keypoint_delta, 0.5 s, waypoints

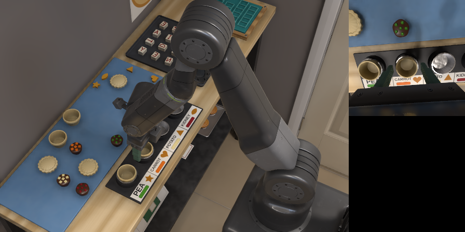R -90 1185 798, -7 100 3, 48 0 88, 66. Base. Camera 1226, 0 79 61, 100 0 0

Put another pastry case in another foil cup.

R467474505502500500502499500
